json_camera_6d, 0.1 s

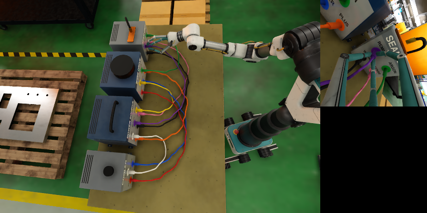R -69 -389 1173, -87 10 47, -19 -97 -13, 12, tips 0 -13 198, 13 7 198, -9 4 197. Base. Camera 1089, -12 -32 -94
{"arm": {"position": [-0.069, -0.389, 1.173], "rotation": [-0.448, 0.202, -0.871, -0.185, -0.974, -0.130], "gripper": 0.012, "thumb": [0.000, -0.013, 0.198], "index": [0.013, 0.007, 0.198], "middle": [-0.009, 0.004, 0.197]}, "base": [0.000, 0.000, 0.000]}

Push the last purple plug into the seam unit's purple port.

{"arm": {"position": [-0.082, -0.390, 1.173], "rotation": [-0.445, 0.201, -0.873, -0.184, -0.974, -0.131], "gripper": 0.015, "thumb": [0.000, 0.010, 0.189], "index": [-0.013, -0.009, 0.186], "middle": [0.017, -0.008, 0.185]}, "base": [0.000, 0.000, 0.000]}
